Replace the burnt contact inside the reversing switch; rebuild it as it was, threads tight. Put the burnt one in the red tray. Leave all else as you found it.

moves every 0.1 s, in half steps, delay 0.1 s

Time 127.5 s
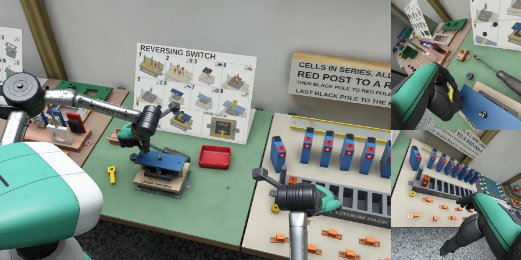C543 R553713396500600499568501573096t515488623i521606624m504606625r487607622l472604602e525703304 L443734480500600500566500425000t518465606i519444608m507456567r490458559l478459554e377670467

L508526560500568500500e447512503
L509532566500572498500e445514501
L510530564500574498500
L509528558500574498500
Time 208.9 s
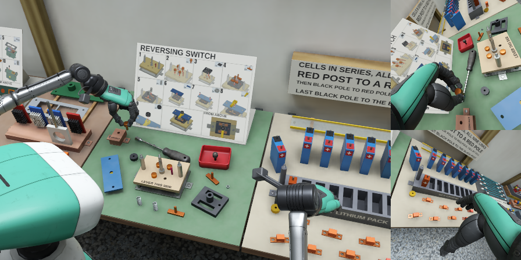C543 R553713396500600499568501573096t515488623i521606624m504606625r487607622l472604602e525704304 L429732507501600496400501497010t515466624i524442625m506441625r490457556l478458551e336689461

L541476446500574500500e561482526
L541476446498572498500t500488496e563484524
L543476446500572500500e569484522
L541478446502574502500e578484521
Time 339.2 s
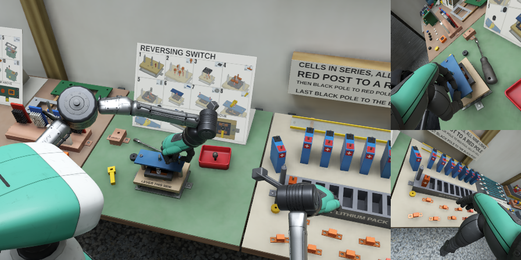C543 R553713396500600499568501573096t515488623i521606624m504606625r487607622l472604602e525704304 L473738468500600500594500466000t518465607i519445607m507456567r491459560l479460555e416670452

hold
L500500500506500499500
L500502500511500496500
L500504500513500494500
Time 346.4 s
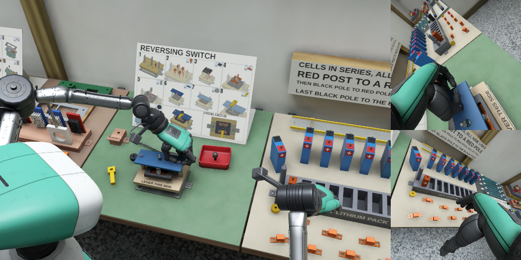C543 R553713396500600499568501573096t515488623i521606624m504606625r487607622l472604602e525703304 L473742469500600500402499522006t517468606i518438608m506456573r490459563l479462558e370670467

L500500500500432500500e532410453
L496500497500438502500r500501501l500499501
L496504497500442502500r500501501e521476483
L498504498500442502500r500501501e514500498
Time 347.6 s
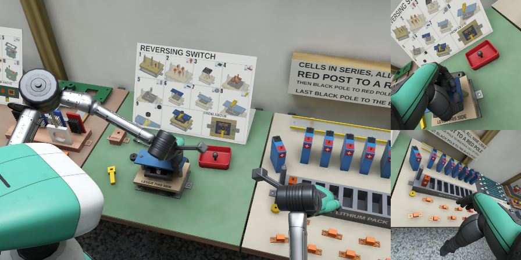C543 R553713396500600499568500573096t515488623i521606624m504606625r487607622l472604602e525704305 L473742468501600501501501400005t517468606i518439607m506457574r490460566l479461559e395662460

L496506497498384502500i499497502
L498506498498386502500
L499504496498398502500e556540483
L499504496498418502500e544526481
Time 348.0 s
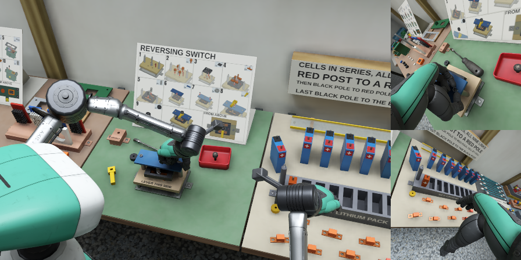C543 R553713396500600499568500573096t515488623i521606624m504606625r487607622l472604602e525704305 L473742468501600501573500432005t518467606i518438607m506456574r490460566l479461559e411668455

L499504496498446502500
Li499498502
hold
Lt499501500
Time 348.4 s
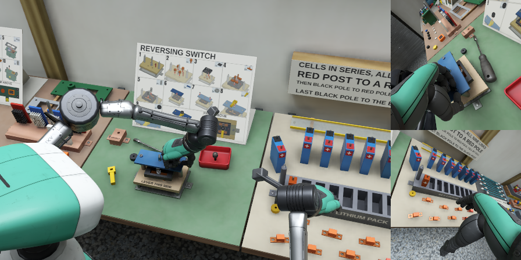C543 R553713396500600499568501573096t515488623i521606624m504606625r487607622l472604602e525704304 L473742467500600502594501467006t518468607i518438608m506456574r490460566l479461559e417672453

Lt499500500i499499502
Lt500495500i501505501
Li500505500
Li501506500
Lt500503500i501505500
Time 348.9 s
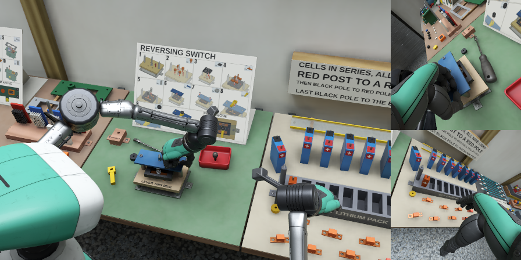C543 R553713396500600499568500573096t515488623i521606624m504606625r487607622l472604602e525704304 L473742467500600502594501467001t518465607i518442608m506456574r490460566l479461559e417672453

Lt500501499i500502499
Lt500498498i500503498m500500498r500500498l500500498
Lt501494497i501505497m500500497r500500497l501500497
Lm500500497r500500497
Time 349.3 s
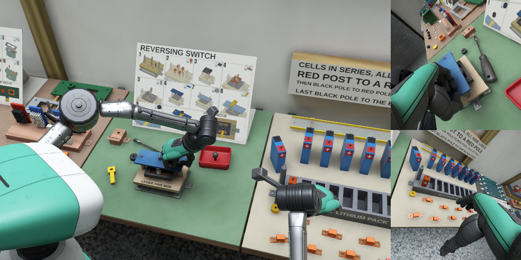C543 R553713396500600499568500573096t515488623i521606624m504606625r487607622l472604602e525704304 L473742467500600502594501467001t518466606i519444608m506456574r490460566l479461559e417672453

L500500498496514499500i501506498m500500497r500500497l501499497
L499496504496538499500t500495498m500500497r500500497
L499494506496570499500m500500497r500500497l500500498e468464507
L499494506498594502500m500500497r500500497l500500498
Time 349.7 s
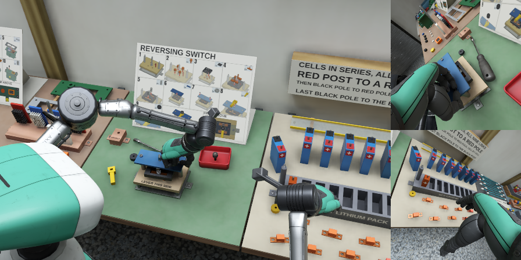C543 R553713396500600499568500573096t515488623i521606624m504606625r487607622l472604602e525704304 L473742468500600501592500460000t518465606i519444607m506456570r490460562l479460556e415670454

L500498502500608502500
L500498502500612500500t501494498i501506497m500500497r500499498l500499498e427468525
L500498502498614500500
L500498502498614500500e408486530
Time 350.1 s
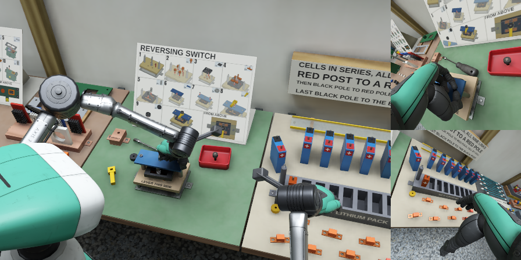C543 R553713396500600499568501573096t515488623i521606624m504606625r487607622l472604602e525704304 L473741469500600500537500407000t517465606i519445608m506456566r490460558l479460553e403663457

L500500502498614500500t500494497i501506496m500499498r499499499l500499499
L502500502498612498500e392534539
L502500502498612498500
L500498502498612498500r500499499e405540523
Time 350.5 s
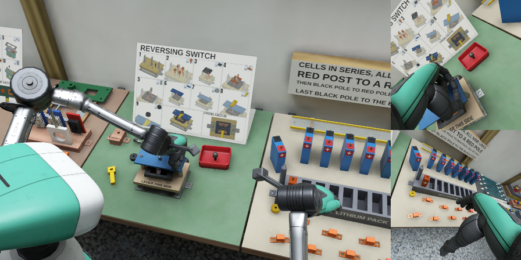C543 R553713396500600499568501573096t515488623i521606624m504606625r487607622l472604602e525704304 L474741469499600500458500409000t518464606i519445608m506455563r490459557l478458552e384664464

L499498504498604498500
L501498504499592496500
L501496504499582496500
L503496505499578496500
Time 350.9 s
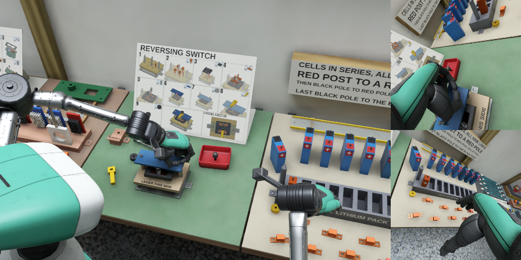C543 R553713396500600499568500573096t515488623i521606624m504606625r487607622l472604602e525704304 L474742469499600500411499455000t518464606i519446608m506455563r490458556l478458551e369671467

Re500502500 L503496505498578498500e493568515
L503496505498582500500e507586517
L503498505498590500500e528586515
L504498503498600500500
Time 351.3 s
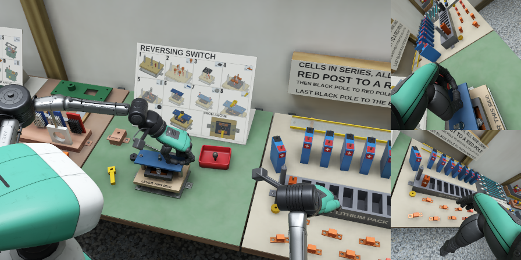C543 R553713396500600499568500573096t515488623i521606624m504606625r487607622l472604602e525704305 L473742469499600501402499519000t519464606i519446608m506455563r490458556l478458551e367684470

L504496503498608500500
L504496501498612500500e598520494
L504496501498614502500
L504496499498614502500e620500475
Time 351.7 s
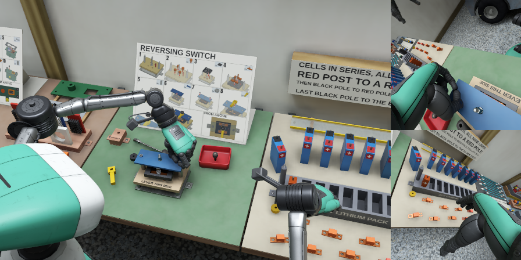C543 R553713396500600499568500573096t515488623i521606624m504606625r487607622l472604602e525704305 L473742468500600502441498581000t519464606i519446608m506455563r490458556l478458551e381693471

L504496499498614502500e621492465
L502496498498612502500
L503496496497606504500
L503496494499598504500e582480455
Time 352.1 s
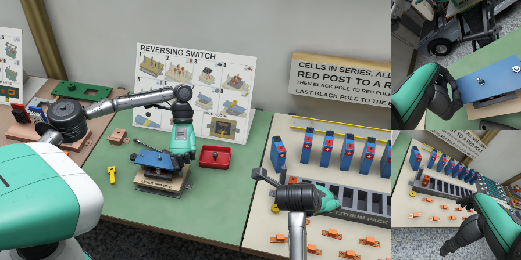C543 R553713396500600499568501573096t515488623i521606624m504606625r487607622l472604602e525704305 L473742468501600501508499600000t519463606i519445608m506455563r490458556l478458551e403692465

L501496496499588504500e566452456
L501496496499576504500t498496498i501507496r500499499e549446459
L501496496500554502500
L501496496500528502500e517482484
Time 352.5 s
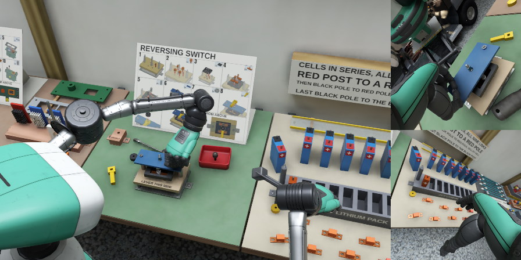C543 R553713397500600499568500573096t515488623i521606624m504606625r487607622l472604602e525704305 L473742468500600501573499568000t518463606i519445608m506455563r490458556l478458551e416685457

hold
hold
hold
Lt500498499i501504498
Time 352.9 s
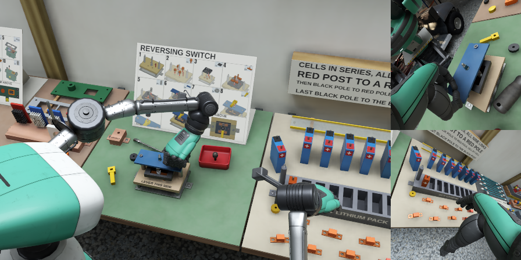C543 R553713397500600499568501573096t515488623i521606624m504606625r487607622l472604602e525704305 L473742468500600501581499559000t518463606i519445608m506455563r490457556l478458551e418683455

L503498496498494500500t500499500i500501500
L503498496498472500500t500501500i500499500
L503498496498446500500t500502500i500498500
L503498496500418502500t500503499i500498499e466504525
L502498498500398502500t500503500i500498499
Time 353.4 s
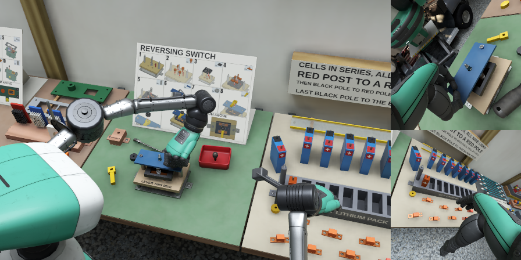C543 R553713396500600499568500573096t515488623i521606624m504606625r487607622l472604602e525704305 L473742468501600500573499568000t518464606i519444608m506455563r490457556l478458551e416684457

L502498500498388500500t500504500i499497499e418492545
L500498500498386498500t500501500
L500498502498386498500i500497500m500501505r500501502l500500502
L500498500498386498500t500499500m500500506r500502506l500501503
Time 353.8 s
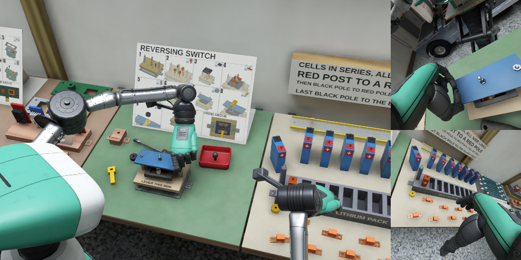C543 R553713396500600499568501573096t515488623i521606624m504606625r487607622l472604602e525704305 L474742468499600501501499600006t518468606i518440607m506455563r490457556l478458551e401683465

L500498500498384498500m500500506r500501505l501503504
L498498500498386498500m500500506r500501503l500501503e395474509
L498498500498390498500m500501505r500502504
L498500500498394498500l500500502e441444486
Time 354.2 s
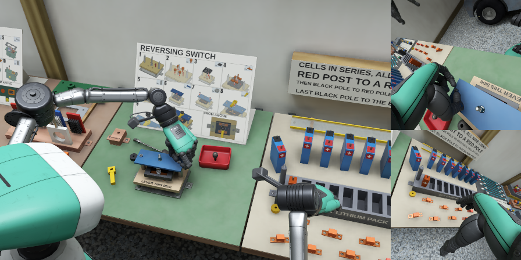C543 R553713396500600499568501573096t515488623i521606624m504606625r487607622l472604602e525704305 L474742469499600501428499569005t518467606i518438607m506456570r490459561l478460555e379679470

L500500498498406498500m500500502r500501503
L500498498498418498500l500500502
L500500498498426500500r500499501l500500502e526402456
L498500500500432502500r500499501e536406451
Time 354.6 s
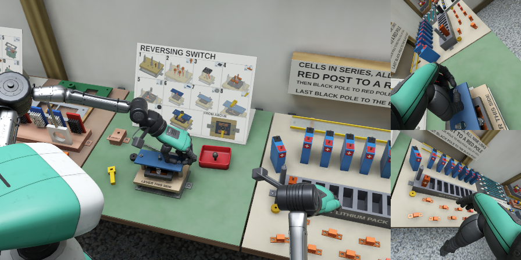C543 R553713396500600499568501573096t515488623i521606624m504606625r487607622l472604602e525704305 L474742469500600500400500509005t518467606i518438607m506457574r490461565l478460557e370666466

L498500498500436502500l501501502
L499504496500438502500r500500501l501500501e521476483
L500504498500438500500e514502500
L498506500500422502500e520526515
